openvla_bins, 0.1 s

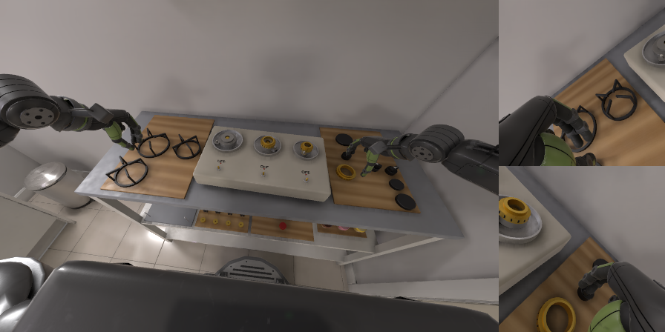R 374 -15 578, -1 60 80, -8 -80 59, 81, tips 15 -2 125, 23 94 125, 6 95 125, -10 40 66, -21 39 60. L -339 -68 485, 0 59 80, -10 80 -59, 13, tips 15 -33 124, 24 -61 125, 6 -61 125, -10 -40 66, -21 -39 59. Base. Camera 544, 0 -60 -80

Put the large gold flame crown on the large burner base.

128 129 129 130 128 130 215 128 128 128 128 128 128 128 128 128 128 128 128 128 128 128 128 128 128 128 128 128 33 128 128 128 128 128 128 128 128 128 128 128 128 128 128 128 128 128 128
